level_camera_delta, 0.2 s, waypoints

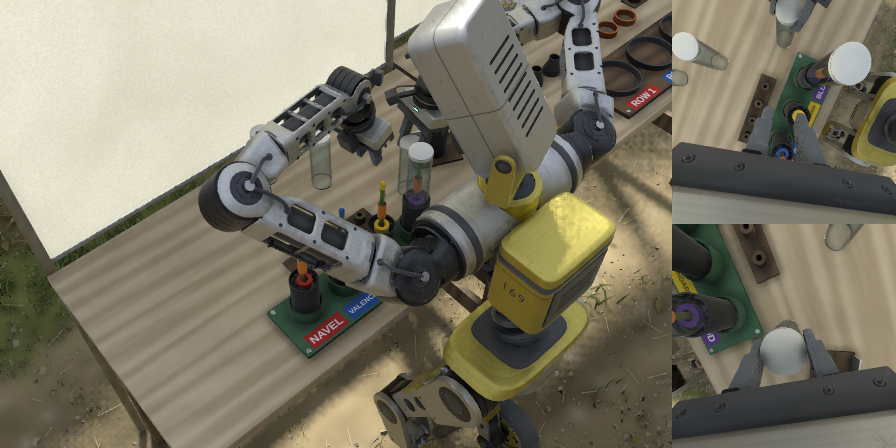R 130 1121 1101, -25 96 -15, -51 0 86, 46. L 37 986 955, 18 96 22, 76 1 -65, 26. Base. Camera 1261, -2 78 62, 100 3 0

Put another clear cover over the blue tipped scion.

R495473494500494501498 L477504544500503500514 B500500500
